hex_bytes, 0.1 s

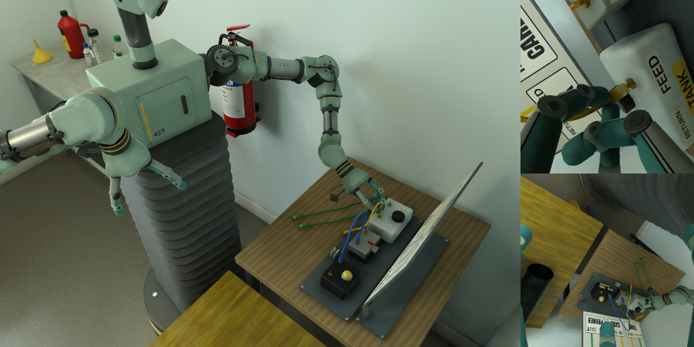R -280 613 627, 8 96 26, 61 -25 75, 142, tips 0 -82 147, 71 41 147, -71 41 147. L 339 991 861, 60 45 -66, -33 89 31, 15, tips 0 -29 102, 9 -1 145, -9 -1 145. Base. Camera 1890, -3 69 72, 100 4 0

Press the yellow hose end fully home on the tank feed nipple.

8027FC7FF8008008000008008008008008008008008008007FD81E80A8048147D9DF1800800800800800800800800800800800800
